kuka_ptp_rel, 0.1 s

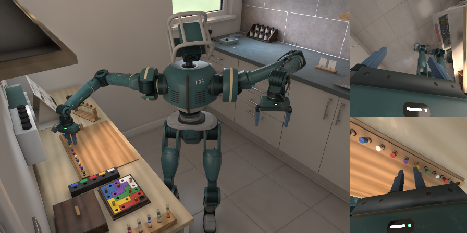R joints 95 115 -111 86 -91 73 -17, 184 -670 86, 0 0 -100, -18 -98 0, 26. L joints -1 116 17 113 120 -93 28, 345 380 356, 0 0 -100, 0 -100 0, 110. Torso joints 384. Base. Camera 1408 141 1013, -85 -14 -51, -14 99 -4

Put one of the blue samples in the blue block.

R: PTP_REL {A1 -0.19, A2 0.48, A3 -0.03, A4 -4.47, A5 1.53, A6 -0.12, A7 -5.19}
